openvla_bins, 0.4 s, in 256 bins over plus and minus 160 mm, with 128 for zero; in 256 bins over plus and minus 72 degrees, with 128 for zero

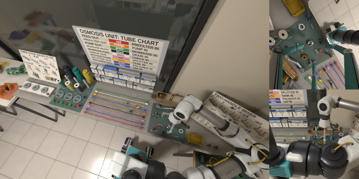R 261 260 828, 0 51 86, -98 18 -11, 93, tips 0 -52 200, 46 26 200, -46 26 200. Base. Camera 973, -1 -51 -86

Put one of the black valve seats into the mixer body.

121 151 142 128 119 113 83 128 141 128 117 122 128 139 122 128 128 128 128
